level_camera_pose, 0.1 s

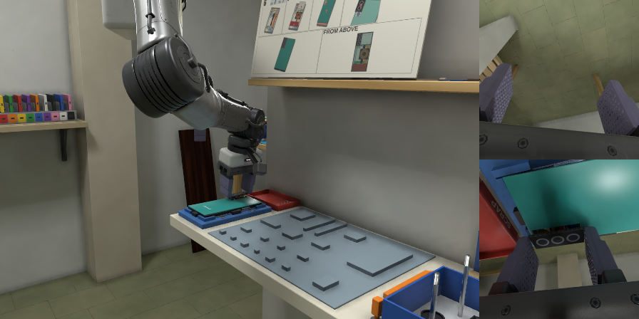R -5 269 933, -11 98 15, -81 0 -58, 53. L -138 199 1356, 0 100 0, -11 0 99, 94. Base. Camera 314, 0 21 98, 100 -1 0
R499567483489598515419500442053 L465550589500600500489500599094 B500500500

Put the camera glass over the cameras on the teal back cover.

R499568483484597521419499442050 L466550589
